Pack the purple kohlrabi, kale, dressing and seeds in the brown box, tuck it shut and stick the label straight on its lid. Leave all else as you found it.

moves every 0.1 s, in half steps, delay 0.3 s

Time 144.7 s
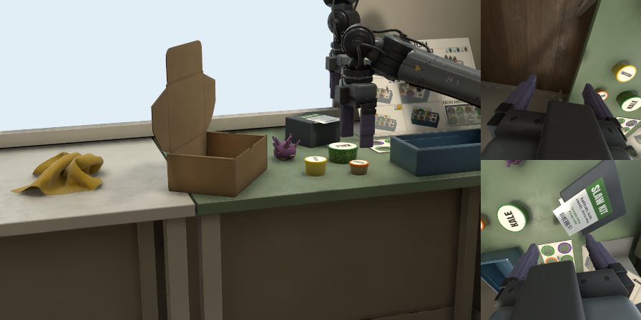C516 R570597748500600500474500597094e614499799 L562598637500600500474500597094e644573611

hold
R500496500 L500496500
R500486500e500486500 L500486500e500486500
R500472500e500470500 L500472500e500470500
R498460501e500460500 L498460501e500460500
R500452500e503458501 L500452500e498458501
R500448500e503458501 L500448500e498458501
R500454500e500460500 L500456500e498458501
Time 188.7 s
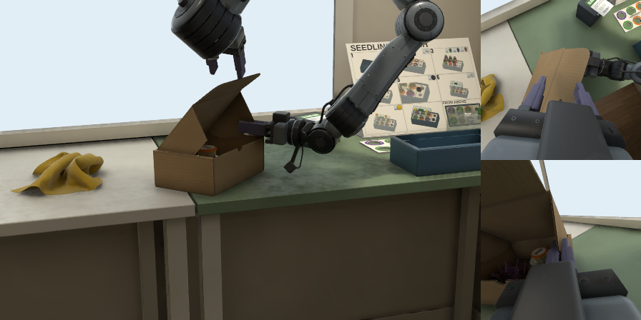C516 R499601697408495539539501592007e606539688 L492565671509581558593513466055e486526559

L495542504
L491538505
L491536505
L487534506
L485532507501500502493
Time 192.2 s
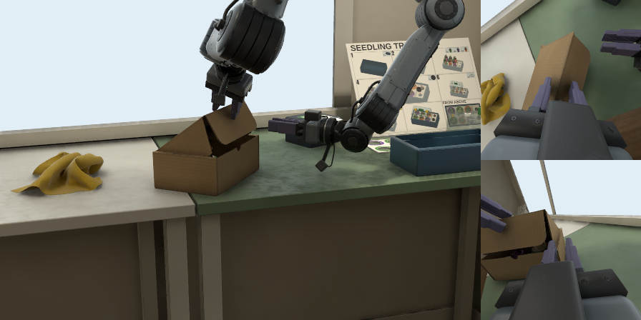C516 R518600697407495536536502593020e618533689 L490587672490576564589536471038e504531550

R434476556470482463500
R426476550467482460540
R421476543467480460540
R421480535467480460540e471502608
R419490521470482457540e446516596
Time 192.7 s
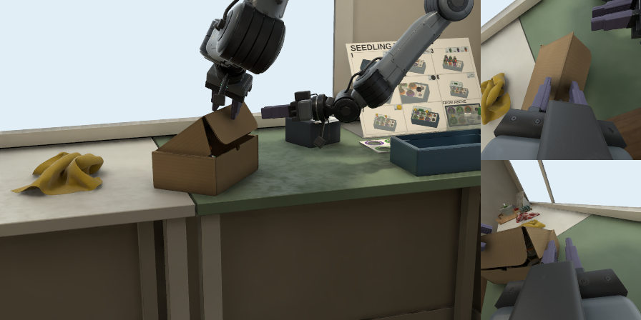C516 R511595711405517526528512595020e629527710 L490587672490576564589536472038e504531550

R416498505473484454540
R414504491477486453540
R415508483479486452500
R419514477479488452500
R427520473481488452500
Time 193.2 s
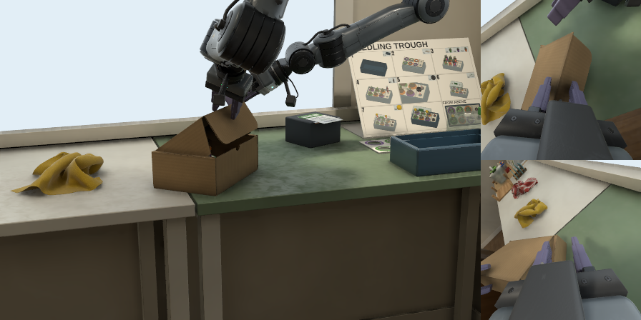C516 R489591718418557500521531593049e618530735 L490587672489576564589536472038e504531550

R433530460481490452500
R438540448482492449500
R445544438483494447500
R450540434484494448500
R458544433486494454500
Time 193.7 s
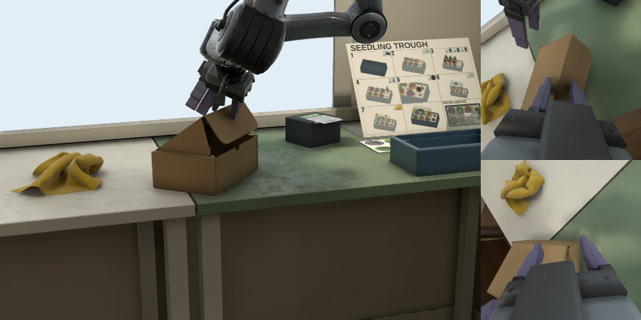C516 R468595712451584479526537589074e579542739 L490587673489576564589536472038e504531550

R466552437488496462500
R481554445491496471500
R499546463495498485500
R514536477
R521518485
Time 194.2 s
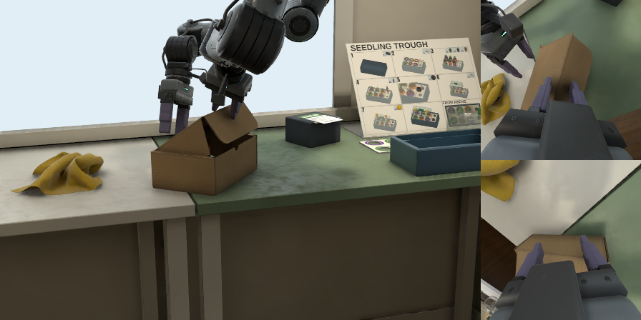C516 R455608695492594466538535586074e535537726 L490586673489576564589536472038e504531550

R520504490
R518502492
R522504491
R522504489
R518502490
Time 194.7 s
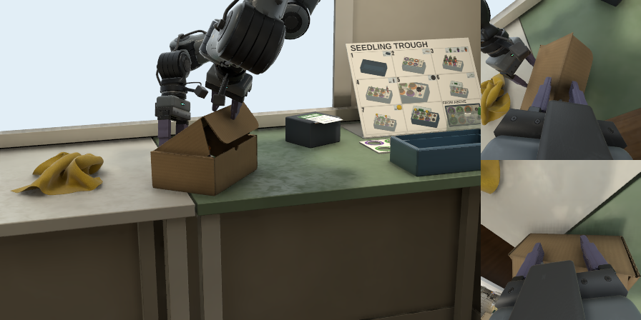C516 R456615689498593464540534585074e532536723 L490587672490576564589536472038e504531550

hold
hold
hold
R513504494
R517502493 L498504501504498505500
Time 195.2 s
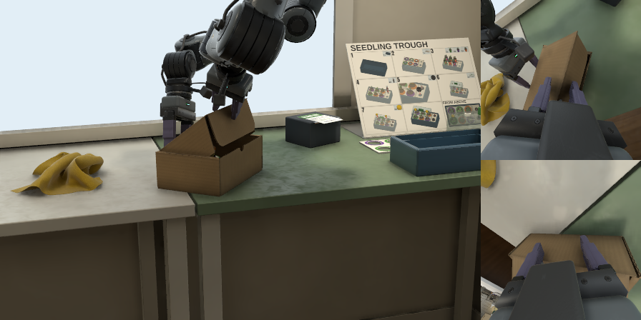C516 R459615687497593464540534585074e535538722 L490587672490576564589535471038e504531550

L503510501505500511500
L508518498507500515500
R507504496 L507524496510498518500
L509528495511498522500
L509528495510498524500
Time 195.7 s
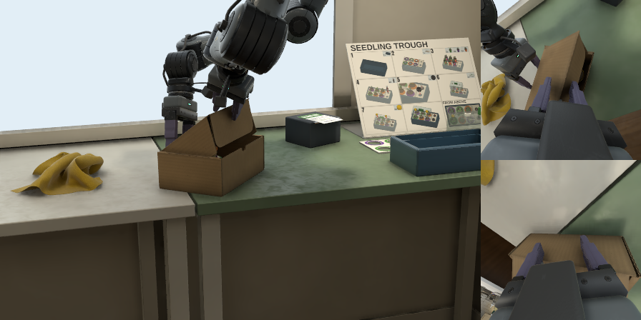C516 R461615687497593464540534585074e537539722 L491587672488575565588539472038e506531549

L506526494509498522500
L503518497
L497508499
L496502499501500502500
hold
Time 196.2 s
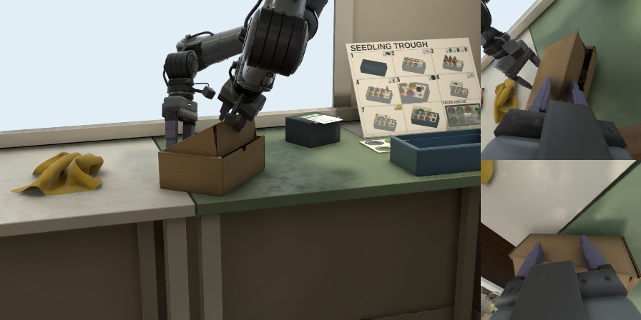C516 R461615687497593464540534585074e536539722 L494594671475566571579556476038e515532545

L496504499501498502500
L499512498501498504500
L503522497501500502505
L507526496493500485500
R504498499 L507524496485498467500
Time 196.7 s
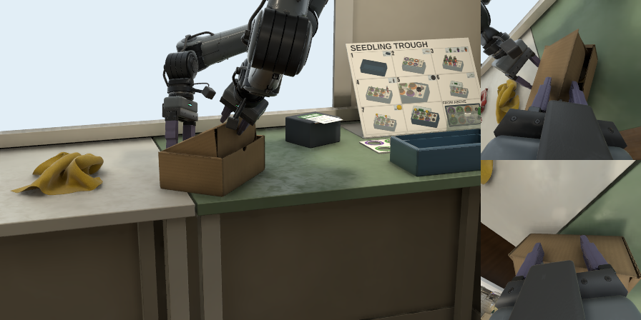C516 R461615687497593464540534585074e536539722 L494595671474564572578558477038e516532545

R493480513 L506520498477500455500
R484458528 L502516499476500449500
R490434543499504504500e500494527 L500516500477500453500
R514428550499512509500e532496576 L501518497478500457500
R548450552497524516500e589508598 L503518497480500462500
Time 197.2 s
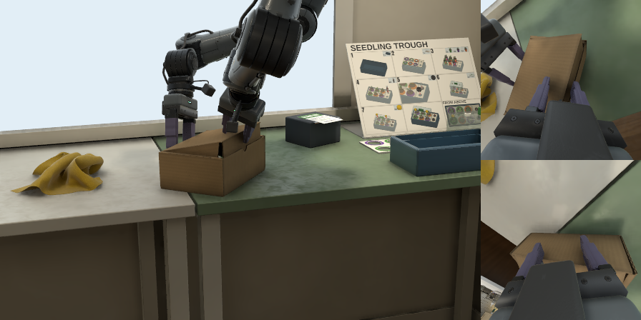C516 R460612688498593464540534585074e536538723 L496600670492576564590534472043e511533548

R568470550494532523466e643516588 L502516499484500467500
R581480546491536526500e675514565 L504514499488500474500
R581478550491538530500 L502510499490500482500
R581482552492538530500 L502506499495500489500
R584486549492540530500e690466506 L502504499
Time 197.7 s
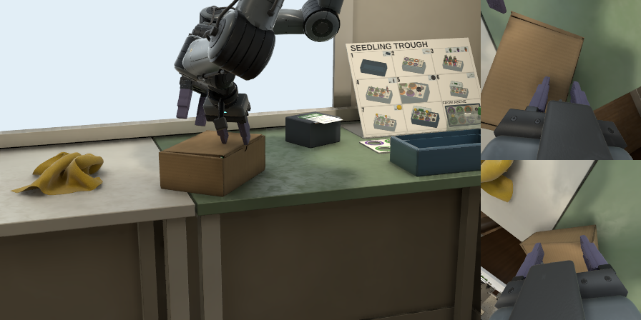C516 R469598702477590464550543575074e553539740 L496604670520584551595496470043e500535561

R586492547491544526500e682450492 L499488498498502501500
R591498545491548524500e668442467 L497466499497506505460
R593502542490548522500e653438440 L476458497496506508460
R595506544490550522500e635436422 L450466495495508510460
R595508544490550522500e615436412 L433476494495508510500
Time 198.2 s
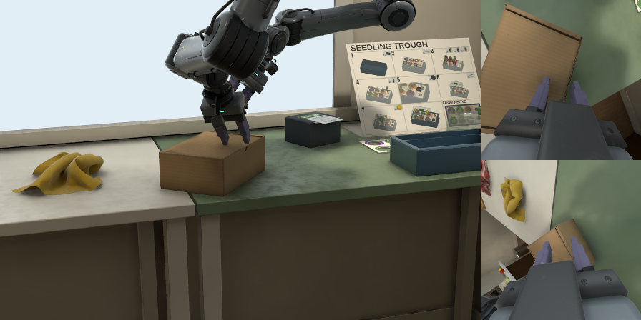C516 R492594715443578473562562549040e603534745 L496603669525585547594490469043e497535565

R597510543492550521500 L429484493496508508465
R599510542492550521500 L429488493496508508500
R601514542494548521500 L426488492495508510500
R601516542496548520500 L436488495496508508500
R600518540498548521500 L449490497497506505500
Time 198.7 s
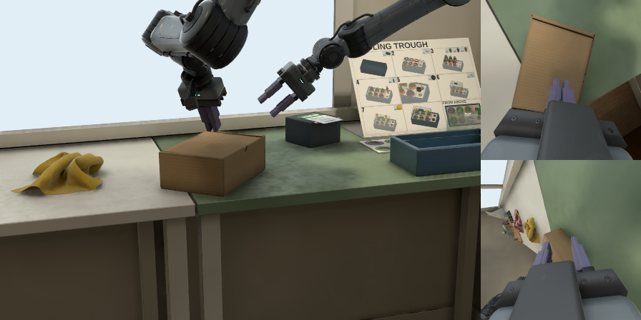C516 R518596726422563497562577513040e636517725 L481595668521588542592496462000e488531568

R602520537501546523500 L470494497497502505500
R604520537501546523500
R601520536498546521500
R601520536498546521500
R587516530500540519500
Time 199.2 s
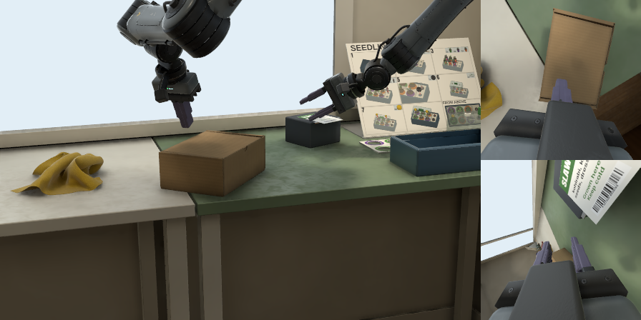C516 R546601738417546532544589486040e646506700 L468593666518591538591500458000e481526571

R565514522500530513500
R538508513500518508500
R513502507
hold
hold
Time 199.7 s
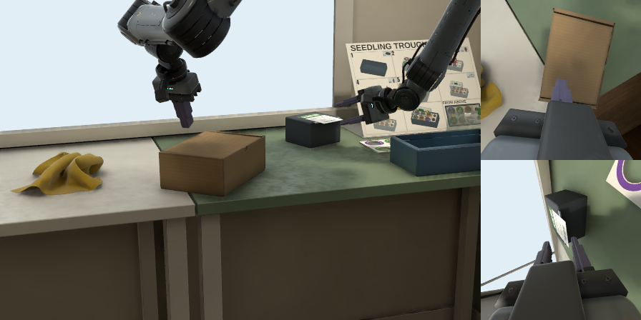C516 R569605745427534559522594473040e641507682 L468593666518591538591500458000e481526571

R484508509
R468516518500500500484
R465516521 L498500501
R473514521
R485508513
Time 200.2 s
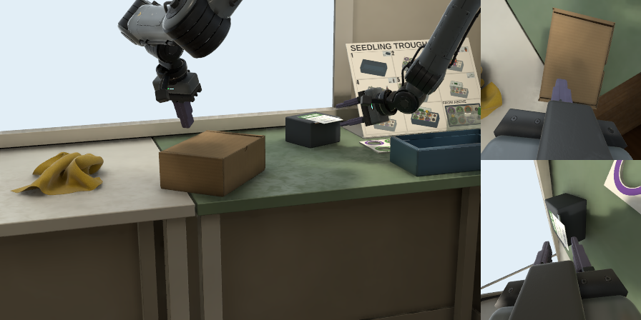C516 R567606747427533560520594473040e639509681 L468593666518591538591500458000e481526571

hold
L500500500
R500500500500500500476
hold
hold
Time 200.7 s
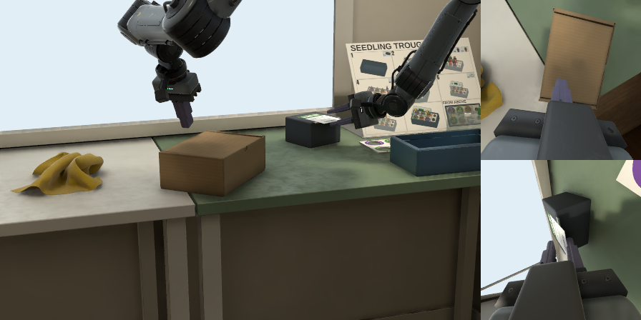C516 R562609751427533560520594473024e636514683 L468593666518591538591500458000e481526571

hold
R501500497
R503486497e511486503
R505470494
R510462491
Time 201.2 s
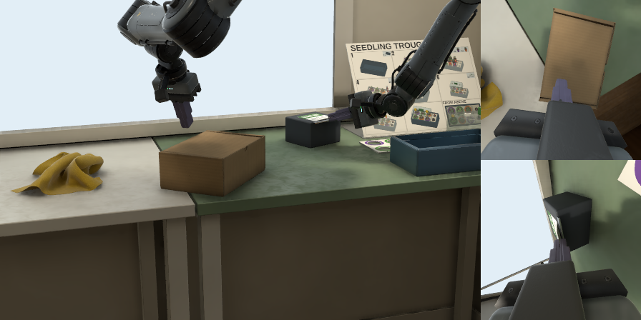C516 R562608751427533560520594473000e636514683 L468593667518591538591500458000e481526571

R510456491
R508456493e514466477
R508462493e485478433
R506476494e473492433
Re487498473
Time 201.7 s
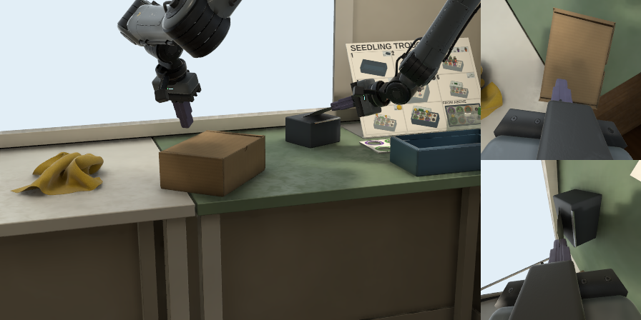C516 R564599749428533560521594473000e641507682 L468593667518591538591500458000e481526571

hold
hold
R476494484509486503500
R451488469521470508500
R438484461528462510500
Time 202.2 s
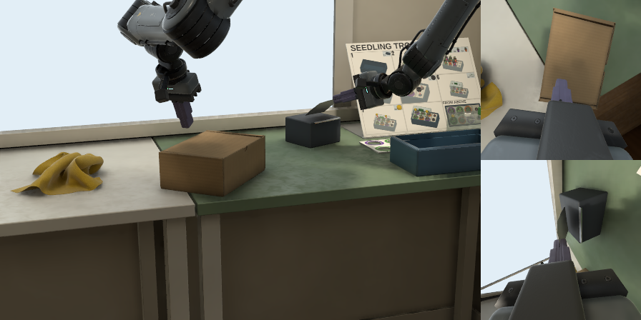C516 R565595748427533560521594473000e638504672 L468593667518591538591500458000e481527571

R431482454533456511500
R430482451533454511500
R431482452531454511500
R432484450533454513500
R433486447533454513500
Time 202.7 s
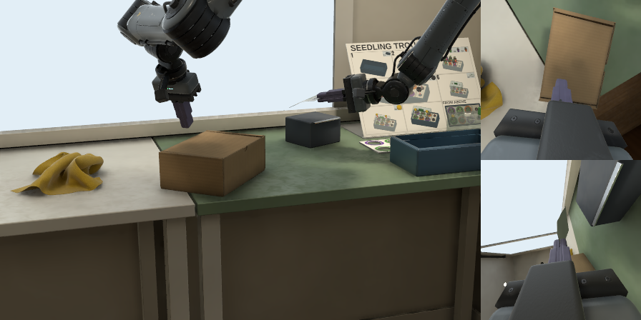C516 R550591738409515540517599502000e641508683 L468593666518591538591500458000e481527571

R434484449533454511500
R436484449533454511500
R440484448531454511500
R445486446530458508500
R459482444519476494500
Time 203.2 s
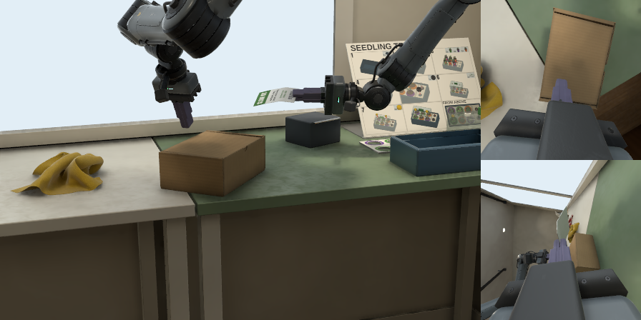C516 R532587724400498499497593536000e640515708 L468593666517591538591500458000e481527571

R475478441506498479500e520476492
R494476433496518466500e543458443
R504472434491530459500e553446408
R511470434488534455500e547442389
R511468436488534455500e533446418
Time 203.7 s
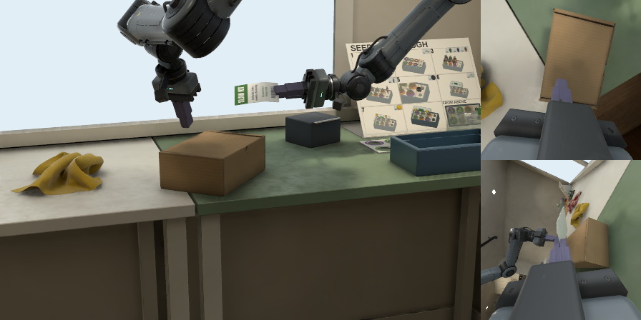C516 R521582709403505478494586550000e637516724 L468593666518591538591500458000e481526571

R508470437491534457500e518466463
R502478441488534460500e501494468
R476496443480530477500e476536463
R444514448477526499500e451572469
R420528460478522515500e437584465
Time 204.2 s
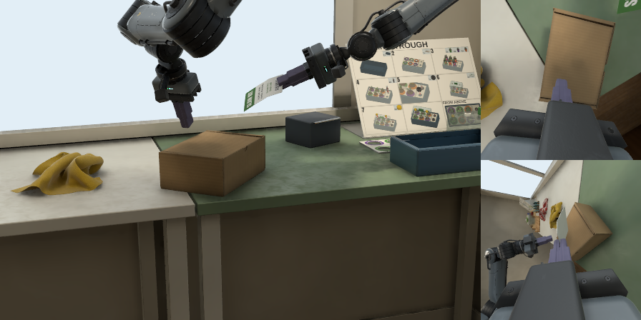C516 R523573690411544506543583535000e648503703 L468593667518591538591500458000e481526571

R410536467477518522500e429578455
R407540470476518524500e424568450
R408542474476518524500
R417544476477516522500
R433544479483512518500 L501502504
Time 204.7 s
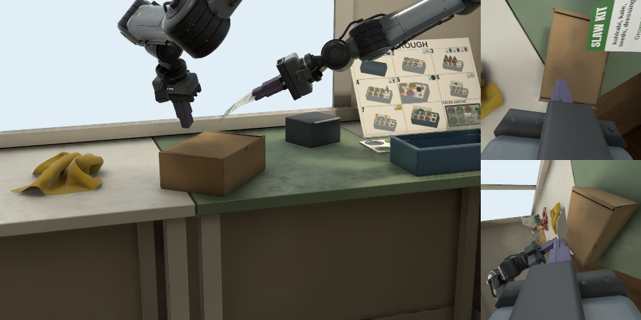C516 R504580679411542516543590506000e635520693 L468593666518591538591500458000e481527571

R468548485491506511500 L508504518
R502554493497502503500 L515506533
R519552494 L520508544
R518544492 L521510546
R513538494 L518516545
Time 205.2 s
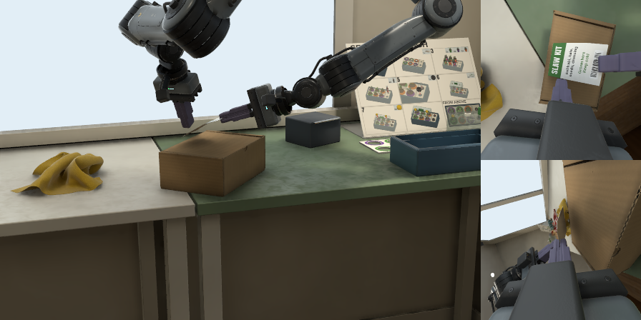C516 R488592673407529521527595487000e615532682 L469593669517591538591500458000e481527573

R508532498 L517522541
R504518499 L514526531
L511526522
L507518510
hold
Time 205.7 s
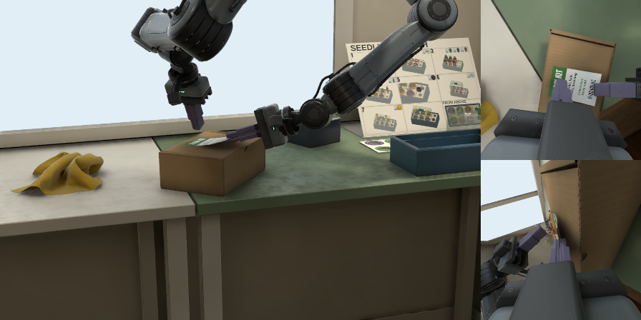C516 R491603672407530521528595487000e612534681 L474598681518591538591500458000e482530583

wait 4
R502500499
hold
hold
hold
L502514499
L502528499
L502530499
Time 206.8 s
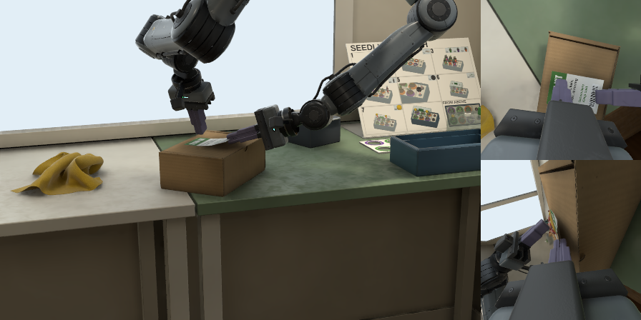C516 R492603672407530521528595487000e612534681 L475601683518591538591500458000e483531586

R502500499500500500518 L500522500
hold
L499512498500500500500
hold
R502498499
